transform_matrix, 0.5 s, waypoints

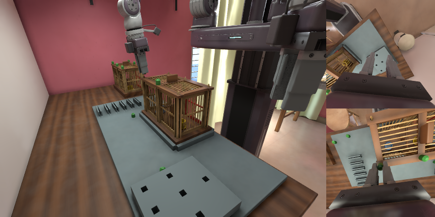R 402 -160 1018, -16 0 -99, 0 100 0, 17. L 366 340 1045, 1 0 -100, 71 71 0, 34. Base. Camera 650 434 1137, -45 -79 -43, -86 51 -3
right matrix: -0.988 -0.002 -0.156 0.402 -0.002 1.000 -0.002 -0.160 0.156 -0.002 -0.988 1.018; gripper: 0.017
left matrix: -0.708 0.706 0.005 0.366 0.706 0.708 0.000 0.340 -0.003 0.004 -1.000 1.045; gripper: 0.034
base: 0.000 0.000 0.000

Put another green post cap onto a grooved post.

right matrix: -0.988 -0.002 -0.156 0.403 -0.002 1.000 -0.001 -0.160 0.156 -0.001 -0.988 1.007; gripper: 0.000
left matrix: -0.708 0.706 0.005 0.367 0.706 0.708 0.001 0.340 -0.003 0.004 -1.000 1.045
